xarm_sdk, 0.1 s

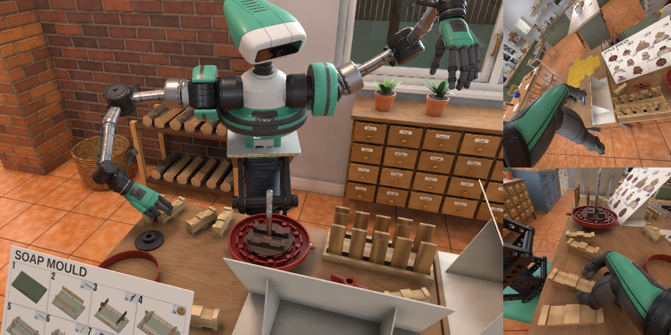R 315 -349 853, -41 32 -85, 61 79 0, 33, tips 15 23 124, 24 70 126, 7 72 125, -10 40 66, -21 40 59. L 412 431 1306, 0 0 -100, -100 0 0, 96, tips 15 12 123, 21 -106 124, 4 -106 125, -13 -107 122, -28 -104 102. Base. Camera 1321 -72 1598, -86 2 -51, 3 100 -2
right.set_servo_cartesian([314.8, -348.8, 853.4, -180.0, -31.4, 142.4])
right.set_gripper_position(297)
right.move_thumb(15.2, 22.6, 124.4)
right.move_index(23.5, 70.4, 125.7)
right.move_middle(6.6, 71.8, 125.1)
right.move_ring(-9.8, 40.1, 66.0)
right.move_little(-21.2, 39.6, 59.2)
left.set_servo_cartesian([412.5, 431.1, 1305.6, -179.9, 0.0, -90.1])
left.set_gripper_position(850)
left.move_thumb(15.0, 12.0, 123.1)
left.move_index(21.1, -105.6, 124.2)
left.move_middle(4.0, -106.2, 125.3)
left.move_ring(-12.5, -106.9, 121.5)
left.move_little(-28.1, -104.4, 102.2)
base.move(0.0, 0.0, 0.0)

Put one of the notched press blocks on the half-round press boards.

right.set_servo_cartesian([314.9, -348.5, 839.3, -180.0, -31.2, 142.3])
right.set_gripper_position(293)
right.move_thumb(15.1, 22.9, 124.4)
right.move_index(23.5, 71.0, 125.7)
right.move_middle(6.6, 71.7, 125.2)
right.move_little(-21.8, 39.7, 59.1)
left.set_servo_cartesian([412.8, 431.4, 1305.4, -179.9, 0.0, -90.1])
base.move(0.0, 0.1, 0.0)
